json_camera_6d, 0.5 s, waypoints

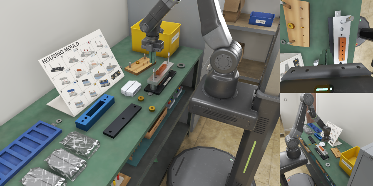R 68 -179 1340, 2 81 59, 88 27 -39, 2. Base. Camera 761, -2 -81 -59
{"arm": {"position": [0.068, -0.179, 1.340], "rotation": [0.469, -0.530, 0.707, 0.883, 0.266, -0.387], "gripper": 0.002}, "base": [0.000, 0.000, 0.000]}

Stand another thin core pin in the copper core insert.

{"arm": {"position": [0.110, -0.157, 1.295], "rotation": [0.468, -0.528, 0.709, 0.883, 0.261, -0.389], "gripper": 0.000}, "base": [0.000, 0.000, 0.000]}
